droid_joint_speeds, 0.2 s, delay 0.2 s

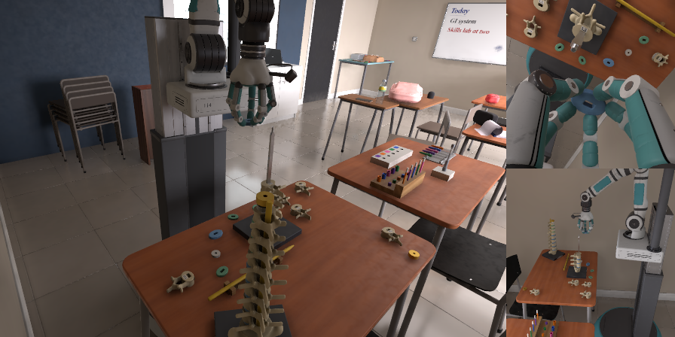R joints 9 -5 134 0 50 102, 404 -54 348, 1 -1 -100, -36 -93 0, 35, tips 0 -26 146, 18 -6 144, 15 21 146, -15 20 146, -24 -8 146. Torso joints 764. Base. Camera 1011 -488 574, -72 54 -44, 58 81 5

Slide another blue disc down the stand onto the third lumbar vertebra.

[-0.18, 0.17, -0.13, -0.01, -0.05, 0.14, 0.88, 0.000, 0.000, 0.000, 0.000, 0.000, 0.000, 0.000, 0.000, 0.000, 0.000, 0.000, 0.000, 0.000, 0.000, 0.000, 0.000, 0.000, 0.000, 0.00]
